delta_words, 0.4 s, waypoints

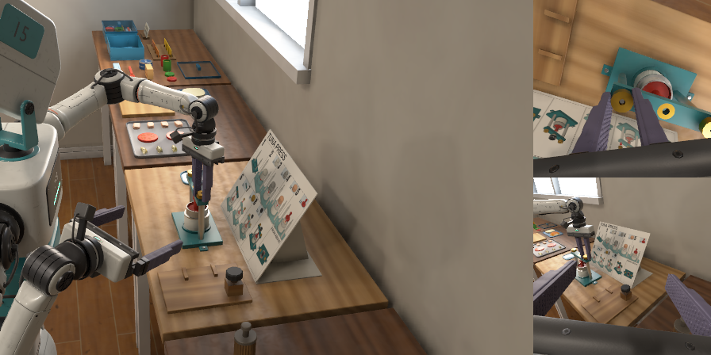R -184 670 1058, 43 23 87, 85 20 -48, 128. L -125 904 1627, 0 100 0, -69 0 73, 30. Base. Camera 1926, 3 46 89, 100 -6 0

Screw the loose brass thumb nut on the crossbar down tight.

R right 0 L tipaway 0 open 14 B500500500
